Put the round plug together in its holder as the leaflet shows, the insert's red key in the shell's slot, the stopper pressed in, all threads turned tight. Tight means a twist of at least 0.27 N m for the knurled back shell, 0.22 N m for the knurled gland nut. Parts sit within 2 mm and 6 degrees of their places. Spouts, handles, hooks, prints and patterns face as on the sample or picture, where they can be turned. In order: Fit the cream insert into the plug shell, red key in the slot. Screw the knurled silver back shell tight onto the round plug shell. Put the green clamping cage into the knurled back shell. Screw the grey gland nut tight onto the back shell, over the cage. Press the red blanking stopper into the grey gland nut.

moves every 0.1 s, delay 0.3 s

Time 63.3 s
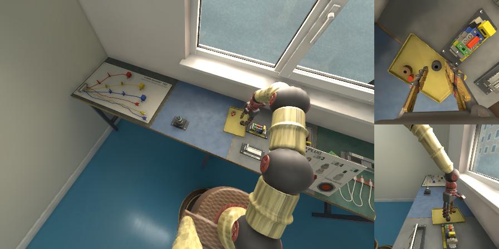C562 R604746391500600500535500406049e579599322

R501509499
R501510499501500500477
R501508499
R500504498
R500501498
R500499498
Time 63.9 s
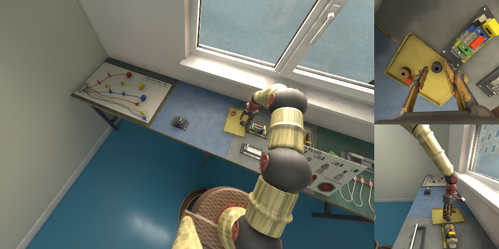C562 R604750391500600501535501407049e579603323

hold
R501498499500500500480
hold
hold
hold
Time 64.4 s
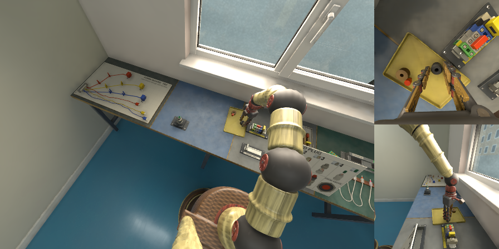C562 R604751391500600501535501406032e579604323

hold
hold
R500492499
R500483499
R499468499500498500500
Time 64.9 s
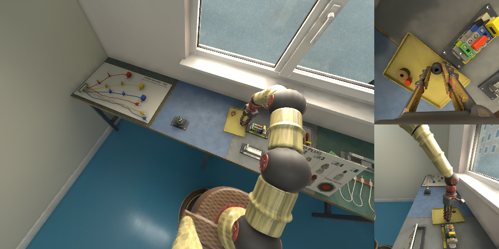C562 R604751391500600501535501406031e580604323

R496458498500496500500
R491455498500493500500
R486459498499490500500
R480467499499487501500
R474474500499484501500
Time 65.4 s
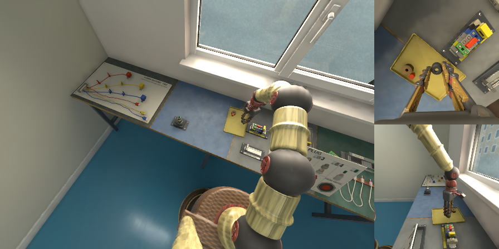C562 R603738391501600501539501408031e577591319

R468482499499483500500
R461488499500482500500
R453493499500482501500
R445496498500483501500
R441497499500483500500
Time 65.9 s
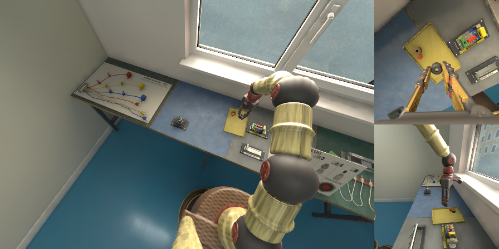C562 R589725391501600500562500421031e568581317

R439497499500483500500
R438496500500482501500
R438496499500482501500
R439496498500483501500
R439496498500483501500
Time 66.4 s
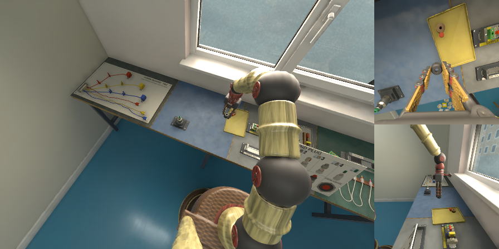C562 R560723392501600500583499444031e551578317

R439496499500483501500
R438497499500482501500
R438497499500482501500
R439496499500483501500
R439495500500483501500
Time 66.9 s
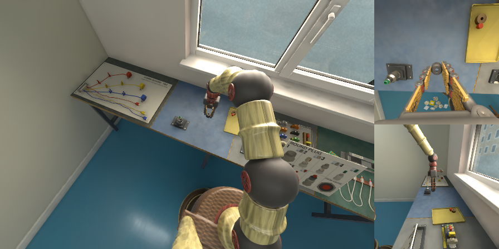C562 R528722392501600500596499473031e534578317

R439496499500483501500
R444500499500484501500
R452502500501486501500
R469506499500490501500
R484507499500494501500
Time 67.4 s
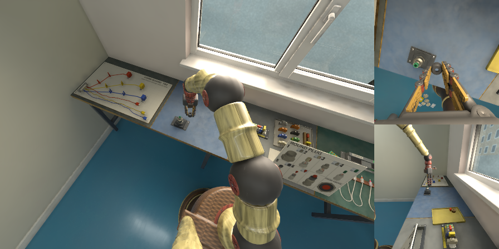C562 R496721392501600500600499505031e517582317

R495506498
R500502499501499501500
hold
hold
hold
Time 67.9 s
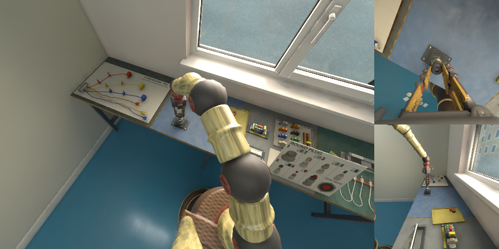C562 R484725393500600500598500518031e513586317

hold
R500501499
R499502498
R499504498500499500500
R500504498
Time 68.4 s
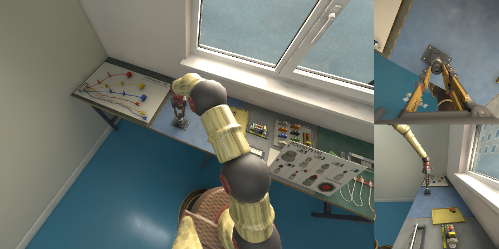C562 R484725393500600501598500518031e512587317

R501506498
R501506499
R501507499
R501506499
R501503498
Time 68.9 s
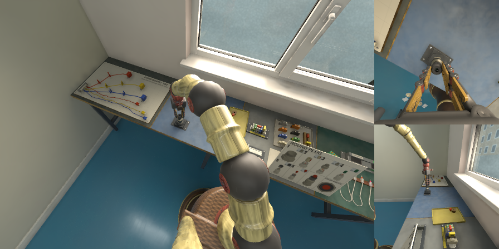C562 R484729393500600500598500519031e512589318

hold
hold
R500502498500523499500
R500502498500547500500
R501502498500559500500
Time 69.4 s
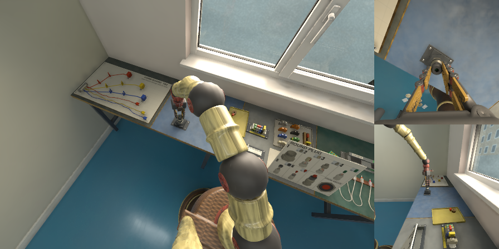C562 R483731394499600501598501519031e512590320

R501502498500560500500
R501502498500560500500
R500502498500560500500
R500501498500560500500
R500501498500560500500
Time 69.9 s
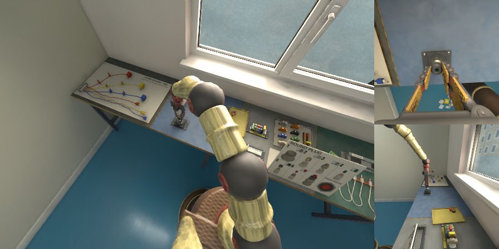C562 R483731394500600501579501439031e511590320

R500501498500560500500
R500501498500560500500
R500501498500560500500
R500501498501560501500
R500501498501560501500
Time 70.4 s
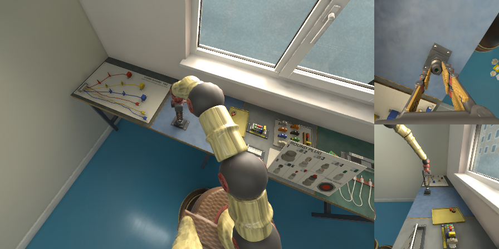C562 R483731393500600500485500401031e511591319

R500501498500560501500
R500501498500560500500
R500501498500560500500
R500501498501560501500
R500501498501560501500
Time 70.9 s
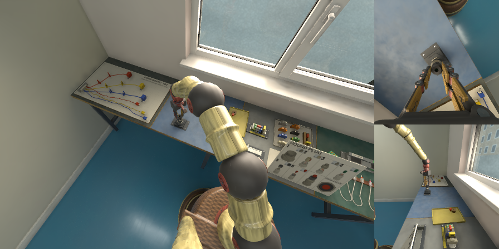C562 R483731393500600500406500465031e511591319

R500501498500560501500
R500501499500560500500
R500501499501560500500
R500501499501560500500
R500501499501560501500
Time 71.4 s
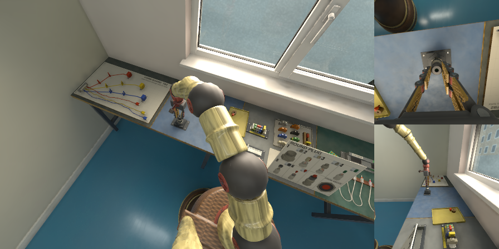C562 R483731393500600500424500565031e511591319

R500501499501561501500
R500501499501561500500
R500500499501560500500
R500500499501560500500
R501500499501556500510
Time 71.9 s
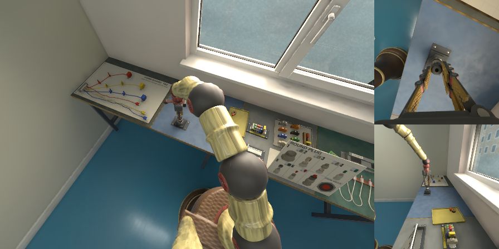C562 R483731393500600500522500598031e511591320

R501500498501536500507
R501499498501515500511
Re497504506
hold
hold
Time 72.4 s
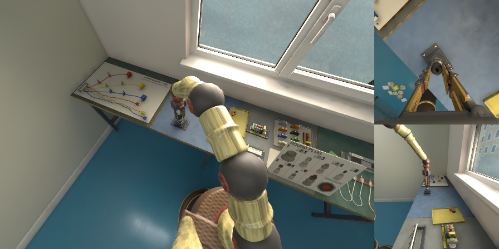C562 R484731393500600500587500549031e512591319

hold
hold
R500498498500496500500
R500498499500476500500
R501498499500455500500
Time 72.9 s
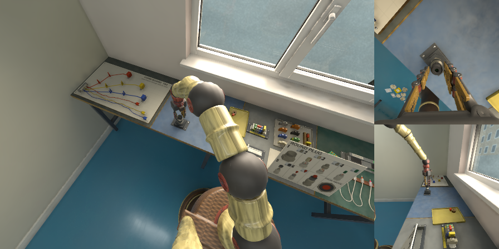C562 R484731393500600501588500548042e512590319

R501498499500443500500
R501498498500441500500
R500498498500441500500
R500498498500441500500
R501498499500440500500
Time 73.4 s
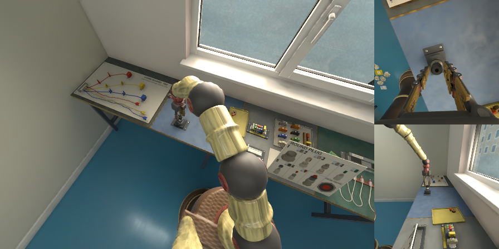C562 R484731393500600501542500591042e512590319

R501498499500440500500
R501498499500441500500
R501498498500441500500
R501498498500441500500
R500498498500441500500
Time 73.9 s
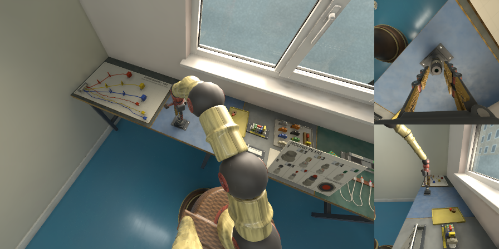C562 R484731393500600501440499580042e512590319

R500498499500440500500
R500498499500440499500
R501498499500441499500
R501498498500441500500
R501498498500441500500
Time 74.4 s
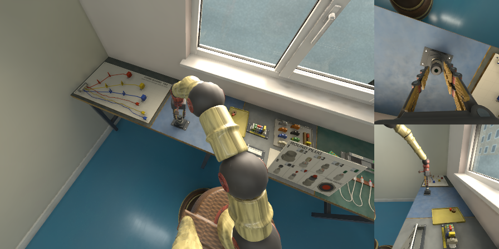C562 R484731393499600501401500486042e512590319

R501498499500441500500
R500498499500440500500
R500498499500440500500
R500498498500441500500
R501498498500441500500
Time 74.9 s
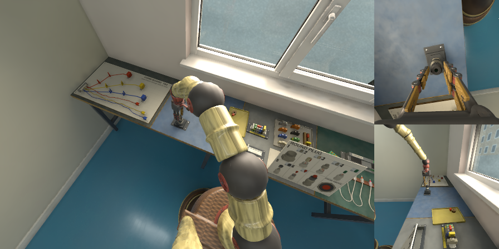C562 R484731393500600501464500407042e512590319

R501498498500441500500
R501497499500441500500
R500497499500441500500
R500498499500440500484
R500499498500440500500
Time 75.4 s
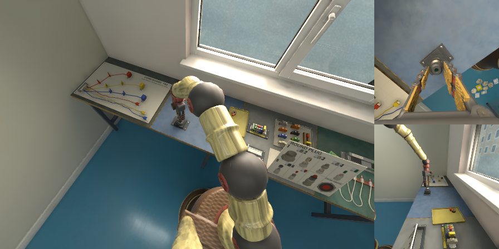C562 R484731393500600500564500424042e512590319

R501498498500445500480
R501497498500465500500
R501497499500486500500
hold
hold
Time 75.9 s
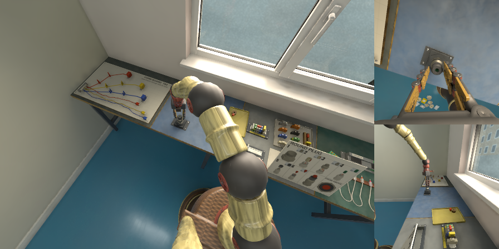C562 R484731393500600500599500515042e512590319

hold
hold
hold
hold
R500500499
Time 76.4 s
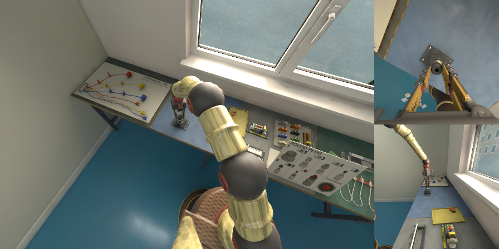C562 R484731393500600500598500520031e512590319

R501502499
hold
hold
R500502499500524500500
R500502498500547500500
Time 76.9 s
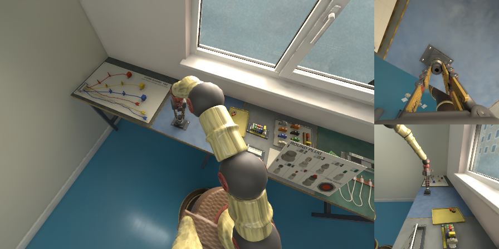C562 R484731393500600500598500520031e511591320

R500502498501559500500
R501502498501560500500
R501502498500560500500
R501502498500560500500
R501502498500560500500
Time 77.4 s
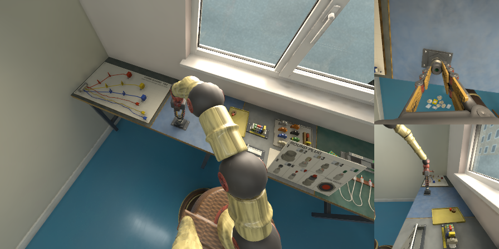C562 R483731393500600501590500457031e511591320

R501502498500560500500
R501502498500560500500
R500501498501560500500
R500501498501560500500
R500501498500560500500
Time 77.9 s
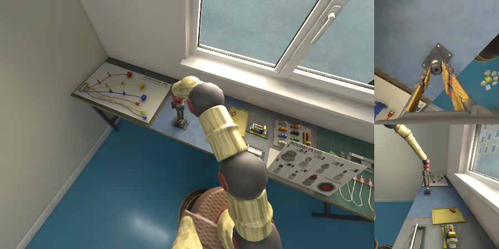C562 R484731393500600500507500400031e511591320

R501501498500560500500
R501501498501561500500
R500501498501561500500
R500501498501560500500
R500501498501560500500
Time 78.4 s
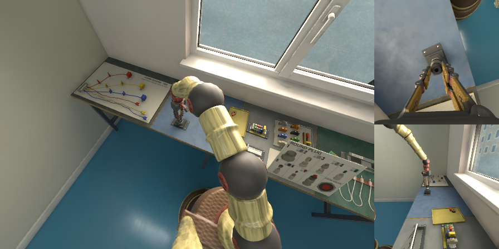C562 R484731393500600500416500446031e511591319

R500501498501560500500
R500501498500560500500
R500501498500560500500
R500501498501560500500
R500501498501560500500
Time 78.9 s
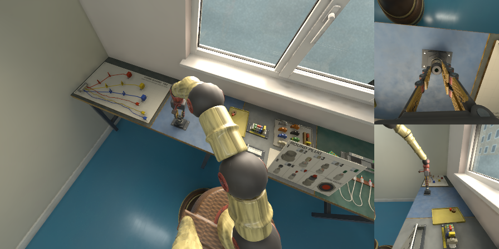C562 R483731393500600500412500548031e511591320

R501501498501560500500
R501501498501560500500
R501501498501560500500
R500501498500560500500
R500501498500560500500
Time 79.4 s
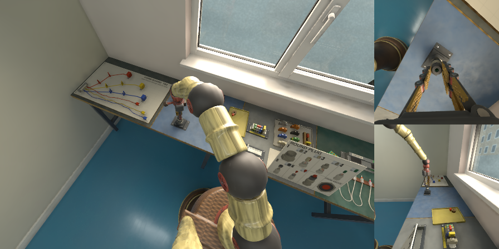C562 R484731393500600500500500600031e511591319

R500501498500557500510
R501500498501537500507
R501499498500515500511
hold
hold
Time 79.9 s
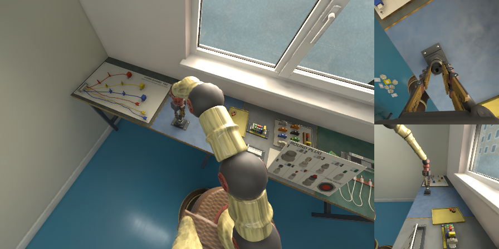C562 R483732393500600500585500553031e511591319

hold
R500497498501496500500
R500498498501476500500
R500498498500455500500
R501498499500443500500
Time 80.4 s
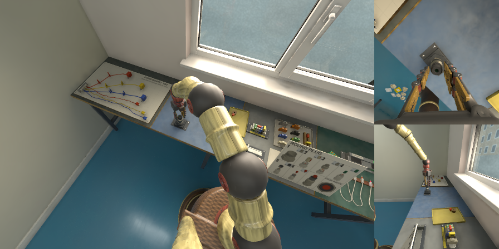C562 R484732393500600500588500548042e512591319

R501498499500441500500
R501498499500441500500
R501498498499441500500
R500498499499440500500
R500498499500440500500
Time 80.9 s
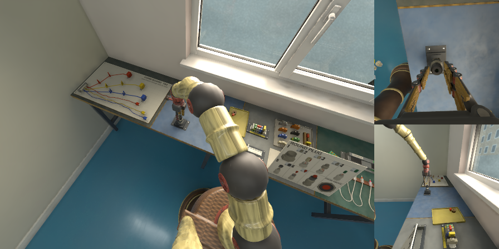C562 R484732393500600501522499598042e512591319

R500498499500441500500
R501498498500441500500
R501498498500441500500
R501498498500441500500
R501498499500440500500
